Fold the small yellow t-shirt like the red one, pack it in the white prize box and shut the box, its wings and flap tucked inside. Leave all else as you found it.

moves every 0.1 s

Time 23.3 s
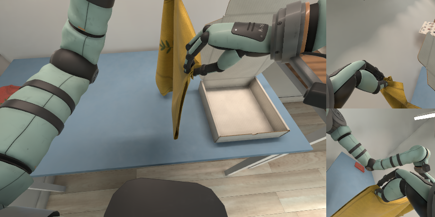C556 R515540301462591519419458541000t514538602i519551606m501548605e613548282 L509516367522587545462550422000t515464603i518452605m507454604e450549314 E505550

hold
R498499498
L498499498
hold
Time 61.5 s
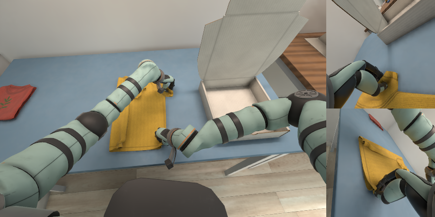C556 R499635302500600500432500573001t514536601i518549603m503551603e585567296 L506634371500600500423500436003t514467602i518452604m503451604e446591297 E505550

hold
Li499504499m500502500
Rt500503499i500497499m500498500 Lt500494498i499505499
R500500499 Lt500493498m500503500
Ri500497500 Li500506498
hold
Rm500499500 Lt500492497i500507498m500503499
Ri500497499m500498500
Rt500502499
R500498499 L499495499
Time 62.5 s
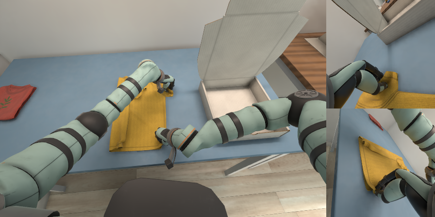C556 R499635302500600500432500573000t514538601i518546603m503548604e585567296 L506634371500600500423500436002t514467603i518452605m503453604e446590297 E505550

R499495499500499498500t500503499 L498491499500500498500e494497503
R498492498500498497500t500502500 L497486499500500497500
R497490498500498496500 L495481499500500496500
R496488499501498495500 L493479498501500495500
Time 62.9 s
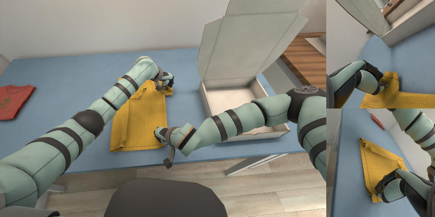C556 R499632302504600500431502572000t513539601i518546604m503547604e583564298 L504629371504600500423503436002t514467603i518452605m503453604e442590297 E505550

R495489498501498495500t501503499i499497499m500499500 L491480498501500495500
R494490498500498495500t500496503i500500502m500498502 L489482498500500495500
R493491499500498495500 L487484498500500495500
R493491499500498496500t500498502i500498501m500497501 L485484497500500494500
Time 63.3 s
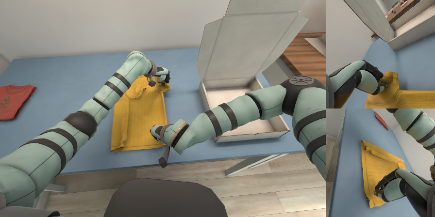C556 R496628302511599501429507570000t513536604i518547605m503546605e577559301 L500622371511599501424510436002t514466603i518452605m503453604e436591297 E505550

R492491498500498496500t500501501i500495500m500496500e484487506 L482484497500500494500
R492493498500498496500t500501499i500498499m500499499 L483486497501500495500
R495496498500499497500t501507498i500495498m500498499 L490492498
Rt501512495i499492496m501496498
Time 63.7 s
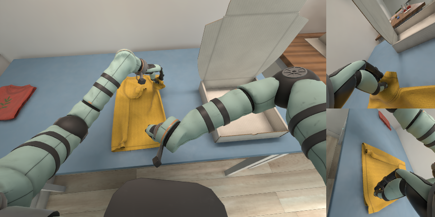C556 R494626301516599501428511568000t512535604i518545605m503543605e572555303 L494617370518598502425515436002t514466603i518452605m503453604e431592295 E505550

Rt501506499i500496499m500498500
Rt501503499i500497499
hold
hold
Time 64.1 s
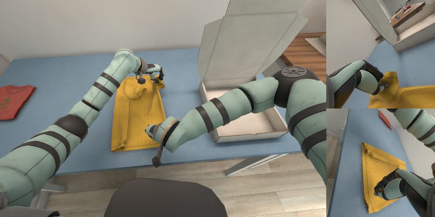C556 R494626301517599501428511568000t513537604i518544605m503542605e571555303 L494617370518598502425515436002t514466603i518452605m503453604e430592295 E505550

R501498500i499497499
R502498502500501501500t500502500i499498500m500500499
R504499503500501502500t500497500i500502500m500504500
R505499505500501502500t500496500
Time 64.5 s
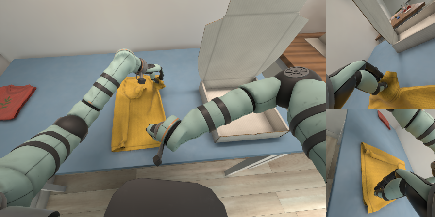C556 R494626302516599501428511569000t512536604i518545606m503542605e573555302 L494617370518598502425515436002t514466603i518452605m503453604e431592295 E505550

R505499506500501503500t500491500i500507500m500509501
R505499505500501503500t500496500i500502500m500503500
R505499505500502503500t500493500i500506500m500507500
R505500504500502503500t500497500i500502500m500502500
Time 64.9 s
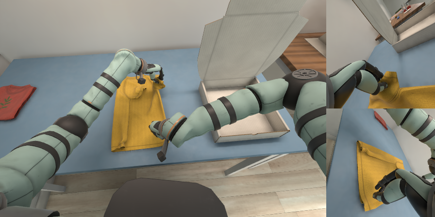C556 R496626305511599500429508570007t512530604i518549605m503549605e577556301 L494617370518598502425515436002t514466603i518452605m503453604e430592295 E505550

R505500504501502503500t500492500i500508500m500508500
R505500504500502503500t500497500i500503500m500502500
R504501504500501503500t500493500i500507500m500507500
R504501503500501503500t501498500i500502500m500502500
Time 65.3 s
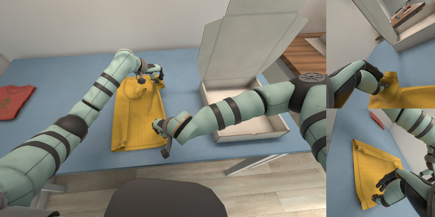C556 R498627307507600500431504572018t512524604i518555605m503555605e581558300 L494617370518598502425515436002t514466603i518452605m503453604e430592295 E505550

R504501502500502502500t500493500i500507500m500507500
R503500501500502503500t500498500i500502500m500502500
R503501501500501503500t500493500i500507500m500507500
R503501501500501503500t500498500i500502500m500502500
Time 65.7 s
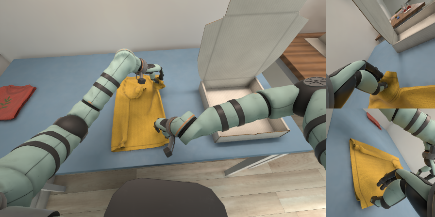C556 R499628308503600500432502573027t512520604i518560605m503560605e585559298 L494617370518598502425515436002t514466603i518452605m503453604e430592295 E505550

R503502500500502502500t500493500i500507500m500507500
R502503500
R502505500500502501500
R502508499
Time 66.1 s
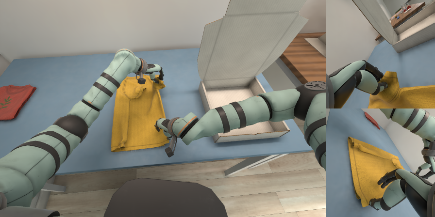C556 R500630309500600500434500575041t512513604i518566605m503567605e586562297 L494617370518598502425515436002t514466603i518452605m503453604e430592295 E505550

R502509499501501500500
R502510499501502500500
R501508499
R500505499
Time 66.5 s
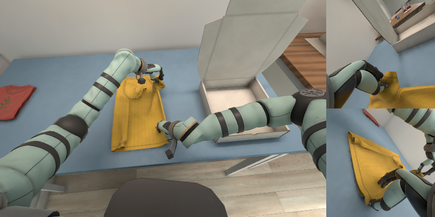C556 R501634309500600500436500577042t512513604i518567605m503567605e586566296 L494617370518598502425515436002t514466603i518452605m503453604e430592295 E505550

R500502499500500500500
Rm501500500
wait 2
Rt501499501m500500501
Rt501503500i500498500
Rt501512499i500493500m500497500
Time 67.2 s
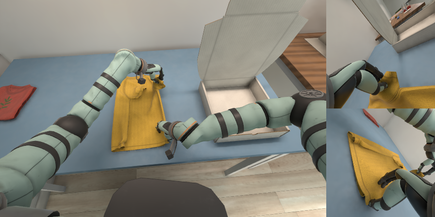C556 R501635309499600501436499577042t512512604i518566605m504567605e586566296 L494617370518598502425515436002t514466603i518452605m503453604e430592295 E505550

Rt502521496i499487498m500494499
Rt502522495i499486497m500492498
Rt501515496i500488498m500493499
Rt500504499i500495499m500495500
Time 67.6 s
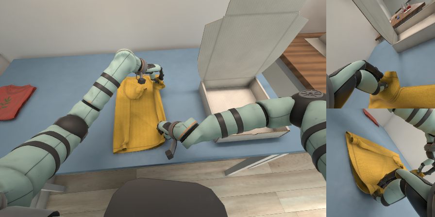C556 R501635309500600501436499577010t514534601i517554603m503559603e586566295 L494617370518598502425515436002t514466603i518452605m503453604e430592295 E505550

Rt499498501i500499500
Rt499492503i500503501m500500501
Rt499487503i500507502m500503501
Rt499486503i500508502m500504502
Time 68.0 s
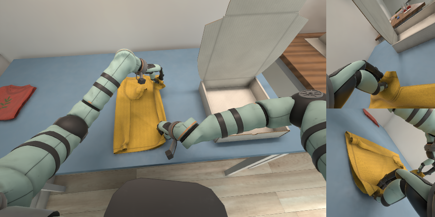C556 R501635309500600501436499577015t513528603i517554604m503558604e586566296 L494617370518598502425515436002t514466603i518452605m503453604e430592295 E505550

Ri501508502
Ri501508502m500503502
Ri501507501m500503501
Rm500503501
Rt500501500i500503501m500501501
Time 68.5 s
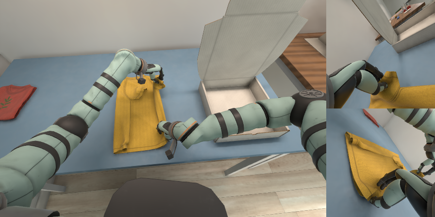C556 R501635309499600501436499577030t513518604i518561605m503561605e586566296 L494617370518598502425515436002t514466603i518452605m503453604e430592295 E505550

Rt500502500
Rt501508499i500496500m500498500
Rt501514497i499491498m500496499
Rt502521494i499486496m500493498
Rt502520494i499486496m500492498
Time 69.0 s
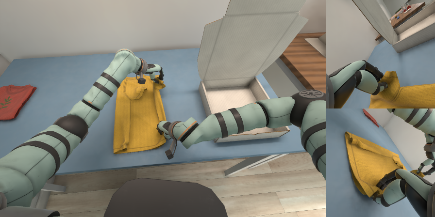C556 R501635309499600501436499577012t514530602i517553604m503557604e587566295 L494617370518598502425515436002t514466603i518452605m503453604e431592295 E505550

Rt502517493i500488496m500492498
Rt501510496
Rt501512495i500490497m500494499
Rt501510495m500496499
Rt501514494i499488496m501494499
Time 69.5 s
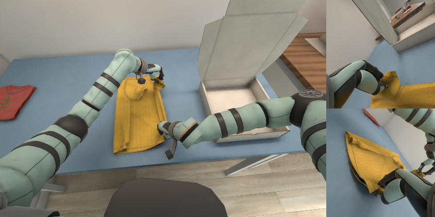C556 R501635309500600500436499577001t514536601i518550604m503551603e586566296 L494617370518598502425515436002t514466603i518452605m503453604e430592295 E505550

hold
Rt501515493i499487495m501494498
Rt501516492i500486495m500494498
Rt502517492
Rm500494498
Rm500493498
Ri499485494
Rt501518491m500493497
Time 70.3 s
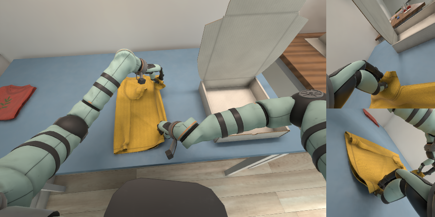C556 R501635309500600500436499577000t515536602i517549604m504549604e586566296 L494617370518598502425515436002t514466603i518452605m503453604e430592295 E505550

hold
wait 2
R501497498500500498500 L499497499500500499500
R500493498500500496500t502519491e494490506 L498496499
R498489497500500495500e489487508 L496496498500500498500
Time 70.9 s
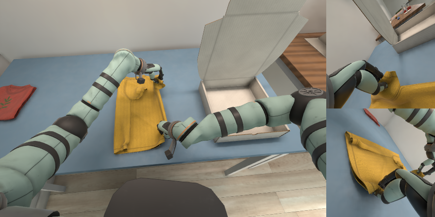C556 R501634309502600500436501577000t514536602i516549604m503548604e585564297 L493616370519598502425516436002t514466603i518452605m503453604e430592295 E505550

R496485496500500493500 L493495498500500497500
R492483495501499491500i500484494 L489495497500500496500
R488484495501497490500i500484493m501493497 L485496497500501495500
R485487495500497490500 L482496498501501495500
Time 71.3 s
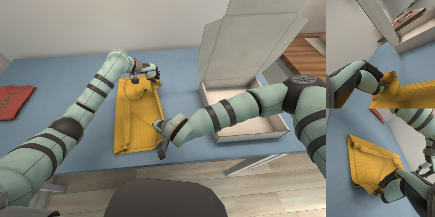C556 R498628307515599502435508575000t514536602i515549605m503548604e577558301 L489615370525597502426520436002t514466603i518452605m503453604e426593293 E505550

R484490496500497490500t502519490 L481497497501500495500
R485494496500497490500i502484493 L481499497500499495500
R487497496500497492500 L482501497500500495500
R489499497500497493500 L482503498501500495500
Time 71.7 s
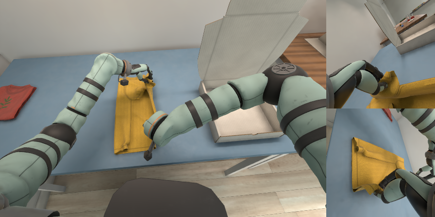C556 R492625306528596502433518572000t514536602i515549605m504547604e564553304 L481615369532595503428527436002t514466603i518452605m503453604e421595289 E505550

R490500498500497493500 L482505498500500496500
R490501498500498493500 L483506498500500496500
R490502497500498493500 L484507497501500495500
R491502497500497494500 L485508497501500495500
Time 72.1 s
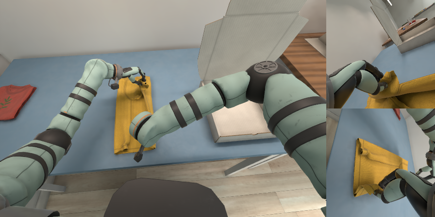C556 R488626306539592503433526570000t514536602i516549605m504547604e554552304 L474618368539592503430532436002t514466603i518452605m503453604e418597285 E505550

R491502498499497494500 L486509497500500496500
R492503498499498494500 L487510498500500496500
R492504498500498494500 L487511498500500496500
R493504498500498495500 L489511498501500496500
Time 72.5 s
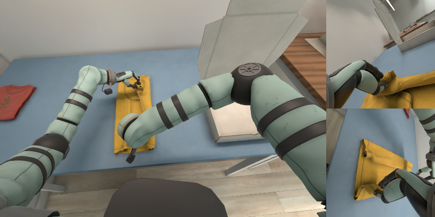C556 R484628305547588504434533567000t515536602i516549605m504547604e546552303 L467623368545589503432537436002t514466603i518452605m503453604e416599282 E505550

R494504498500498495500 L491511498501500496500
R496503498500499496500t501520490 L494510498500500497500
R498502499500499498500 L496506498
L498502498
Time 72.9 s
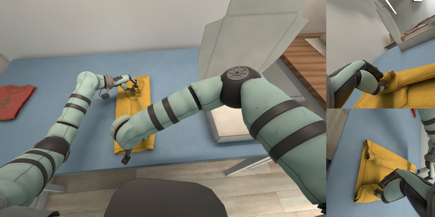C556 R482630305553585505434537565000t515536602i516549605m504547604e542553302 L464628367549587504434540437002t514466603i518452605m503453604e417601281 E505550

R501499499500500500500
hold
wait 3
L502498499501500499500
hold
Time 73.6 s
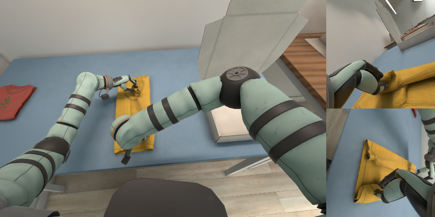C556 R482630305553585505434537565000t515536602i516549605m504547604e541554302 L464628367549587504434540437002t514466603i518452605m503453604e417601280 E505550

L501498499500500500500
hold
hold
R503500499 L503499499500500501500
R506501498500500501500 L505501500
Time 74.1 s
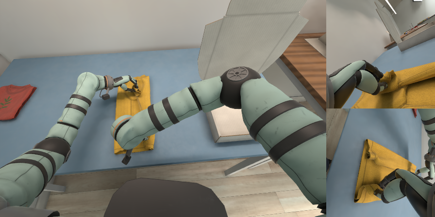C556 R483630305552585505434537565000t515536602i516549605m504547604e542554302 L465628367549587504434540437002t514466603i518452605m503453604e417601280 E505550

R508501498500500502500 L506502500500500502500
R509500499500500502500 L506501499
R508500499 L505500499500500501500
R507501499500500501500 L505501499500500502500
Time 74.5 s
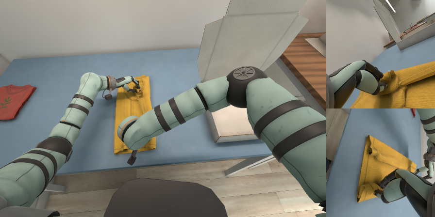C556 R485631305551586505433536565000t515536602i516549605m504547604e545554302 L466630367548588504433539437002t514466603i518452605m503453604e418601281 E505550

hold
R502499499
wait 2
Rt501516493i501486495m500495498
Rt500514494i501488495m500496498
Rt500512495i501489496m500497499 Lt500493498i500506498
Rt499504498i501494498m499499500 Lt500498500i500503499m500499500
Rt498496501i501500500m499502501 Lt499504501i500499500m500497501
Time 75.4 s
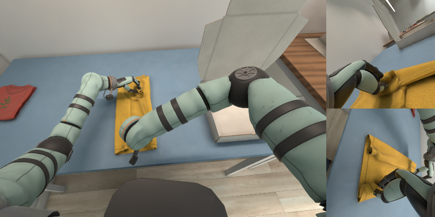C556 R486632305550586505433535565001t515535603i518549605m504548604e547554303 L467630367546588504433538437003t514467604i518452605m503452605e418601281 E505550

Rt498493502i500502501m499503501 Lt499506501i500498500
Rt498492502m500503501 Lt499506501m500497501
Rt498494501i500502500 Li500498500
Rt499495500i500503500m500504500 Lt499506500i500496500m500497500
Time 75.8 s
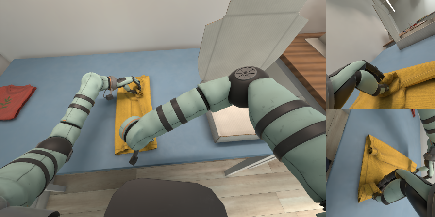C556 R486632305550586504433535565010t513528605i517550606m503551605e547554303 L467630367546588504433538437011t513472605i518450605m503449606e418601281 E505550

Rm500503500 Li500497500
Lt499505500
Lt500501500
Rt500498500i500503500m500503500 L501499499t500501500i500497500m500497500
hold
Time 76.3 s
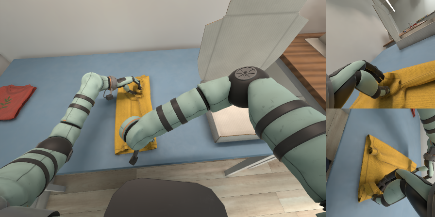C556 R486632305550586504433535565016t512525604i517553606m503554605e547554303 L467630367546588504433538437018t513477605i518447605m503447605e419601281 E505550

Rm500502500
hold
Rt500496500i500503500m500503500 Lt500503500i500497500m500497500
hold
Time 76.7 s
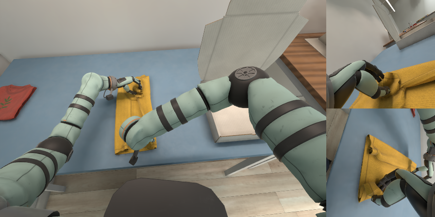C556 R486632305550586504433535565022t512522604i518557606m503557605e547554303 L467630368546588504433538437023t513478604i518443605m503443605e419601281 E505550

hold
hold
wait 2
R498498499500500502500 L497498499
R494497498500500503500 L493498498500500502500
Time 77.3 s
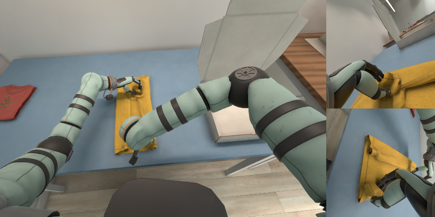C556 R486632305550587504433535565026t512520604i518558606m503559605e547554303 L467630368546588504433538437026t513480604i518441605m503442605e418601281 E505550

R491495498500500504500 L488498498500500503500
R490493498499500506500 L484498498500500504500
R494491498499500508500 L482498497499499505500
R498488499500500509500 L480497497499499506500
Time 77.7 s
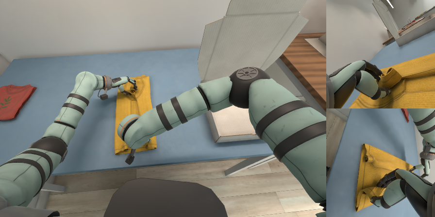C556 R482629304542591503430530565026t512520604i518558606m503559605e548555303 L460630367541591503431534436026t513480604i518441605m503442605e414600280 E505550

R500485499500500509500 L480495498499498507500
R502483499499500509500 L480494497498497507500
R503483499499500510500 L482492496498495507500
R505484499499500510500 L486489495498493508500e490497496
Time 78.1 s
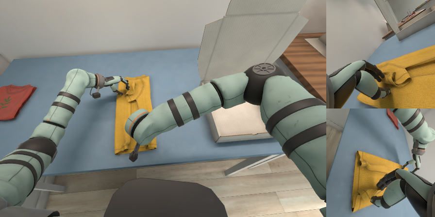C556 R481623305528596503426520565026t512520604i518558606m503559605e556553304 L450629366531595503431525432026t513480604i518441605m503442605e408597279 E505550

R509485499499500509500 L489486493497492508500
R513486499499500508500 L491484492497491508500
R516487498499500508500 L493482491497491507500
R517489498499500508500 L495480491498492506500
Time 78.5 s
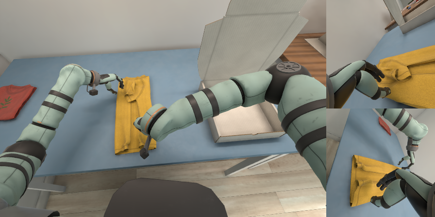C556 R486617304515599501424511564026t512520604i518558606m503559605e568553304 L445622363520598502439514422026t513480604i518441605m503442605e402595276 E505550

R515492499500500506500 L497483492498494505500
R511494499500500504500 L499488493498496504500
L499493496
R502498499
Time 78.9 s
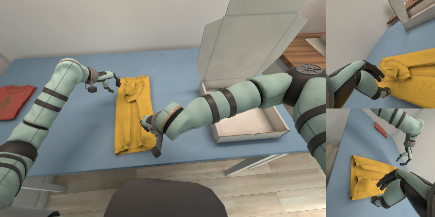C556 R490615304508600501424506564026t512520604i518558606m503559605e576553302 L444618361514599501443509418026t513480604i518441605m503442605e399593276 E505550

hold
L501498499
R501499499 L502498498
L505499497500498501500
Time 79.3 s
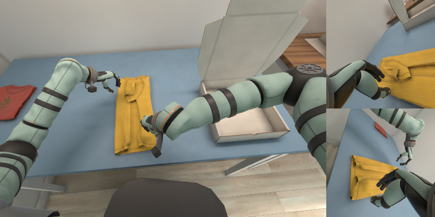C556 R490615304509600501424506564026t512520604i518558606m503559605e576553302 L444618361514599501443509418026t513480604i518441605m503442605e399593275 E505550

L508500495500496502500t500499500i500501500m500501500
L511501492500494503500
L514504490499491504500t500498500i500502500m500502500
L516506490498490505500t500496500
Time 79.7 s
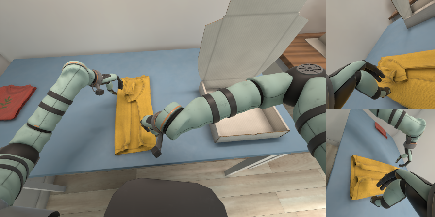C556 R490615304509600501424506564026t512520604i518558606m503559605e576553302 L447619358510599501449507414025t513479604i518442605m503442605e400595274 E505550

L516507491499489505500t500498500
L515508493499489505500t500497500i500501500m500501500
L515510494499489505500t500493498i500504499m500503499
L515511496499489503500t499500500i500501500m500501500
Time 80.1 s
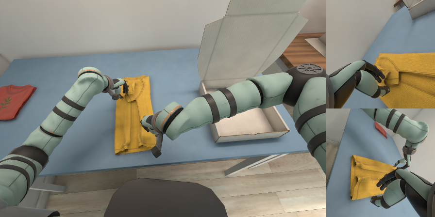C556 R490615304509600501424506564026t512520604i518558606m503559605e576553302 L454624355502600500466501406019t513475604i518444605m503444605e405599274 E505550

L513513498500489502500t500502500
L511513499500490502500
L508512500500491501500
L503507505500493500500
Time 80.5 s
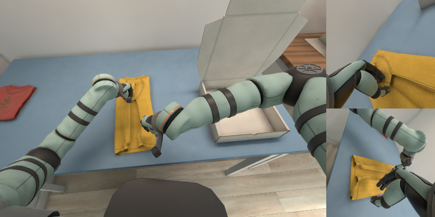C556 R490615304509600501424506564026t512520604i518558606m503559605e576553302 L459629355500600500480500402020t513477604i518445605m503445605e412603274 E505550

L497501511500495500500
L493498516501496500500
L491498518501497500500
L489498516500497500500
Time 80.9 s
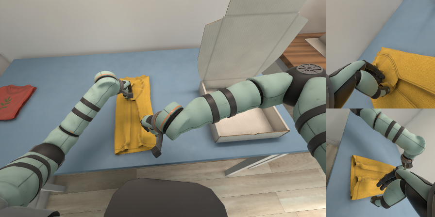C556 R490615304509600501424506564026t512520604i518558606m503559605e576553302 L456631362500600500488500401020t513477604i518445605m503445605e413601277 E505550

L488497514500496500500
L487497513501496500500
L487497512501496501500
L486497512500497501500
